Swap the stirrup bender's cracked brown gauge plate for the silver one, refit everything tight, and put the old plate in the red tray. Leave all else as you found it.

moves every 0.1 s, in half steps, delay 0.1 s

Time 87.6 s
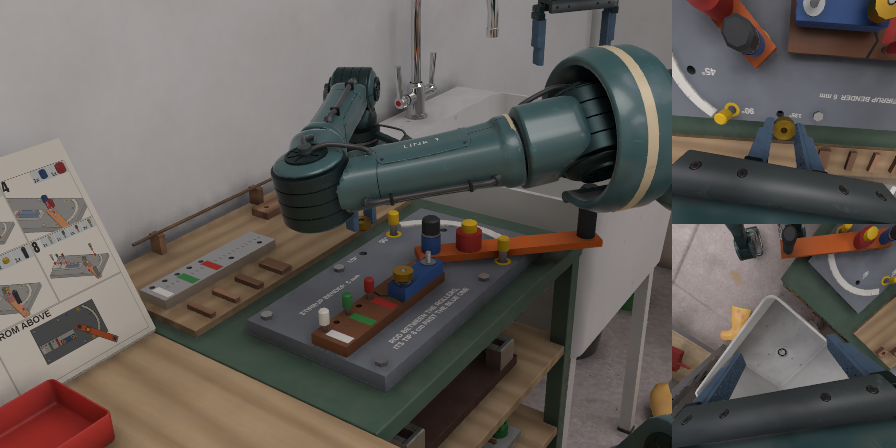C525 R596582576499600500404499474110e668539557 L504634532501600500421501439027e493585457

L437516567500610503500
L442518566503606503500
L446522562503606503500
L460534544503600503500
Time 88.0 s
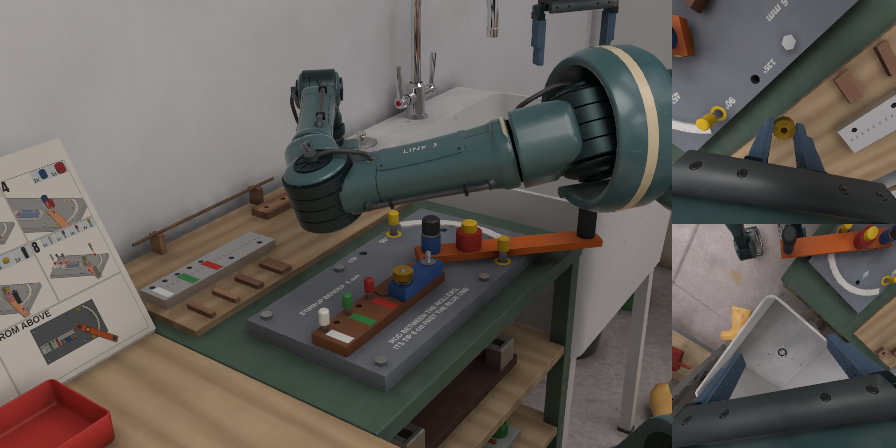C525 R596582576499600500404499474110e668539557 L491638546501600500401501513027e495592470

L475544526503586503500
L489542511501554501500
L496532504
L501522501
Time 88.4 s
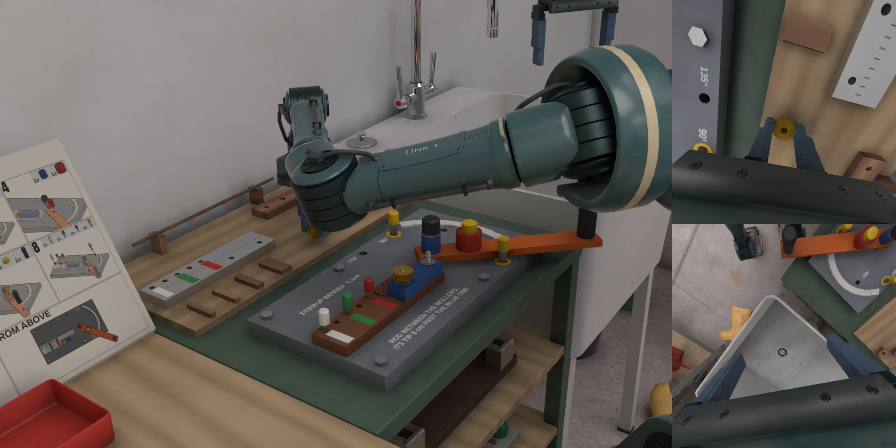C525 R595582576499600500404499474110e668539557 L486645550501600500419501559027e497594477

L500516500
L500508500
hold
hold
L500504500500500500511
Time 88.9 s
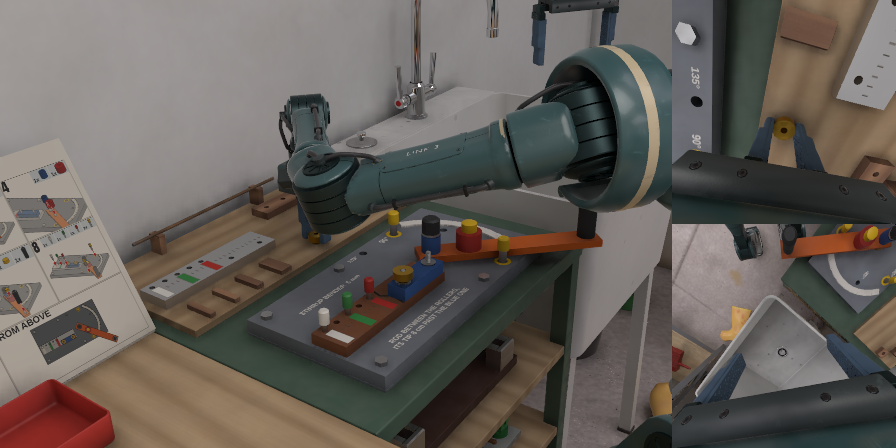C525 R596582576499600500404499474110e668539557 L486648550501600500420501560027e497596477

hold
hold
hold
L500488500
